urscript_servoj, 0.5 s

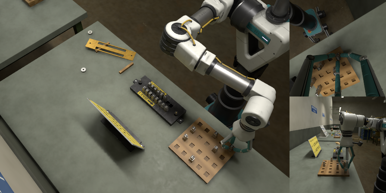R joints 104 -9 -93 105 99 -82 74, 361 254 50, 0 0 -100, 77 64 0, 22, tips 0 -17 200, 15 9 199, -15 9 200. Torso joints 309. Base. Camera 878 383 1090, -29 -43 -85, -83 56 0
servoj([1.8214, -0.1585, -1.6305, 1.8399, 1.7219, -1.4354, 1.2873])
rq_move(224)
set_thumb([0.000, -0.017, 0.200])
set_index([0.015, 0.009, 0.199])
set_middle([-0.015, 0.009, 0.200])
set_torso([0.309])
set_base([0.000, 0.000, 0.0000])

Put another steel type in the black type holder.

servoj([1.8214, -0.1577, -1.6305, 1.8408, 1.7216, -1.4352, 1.2872])
rq_move(255)
set_thumb([0.000, -0.007, 0.200])
set_index([0.009, 0.005, 0.199])
set_middle([-0.009, 0.005, 0.200])
set_base([0.000, 0.000, -0.0002])
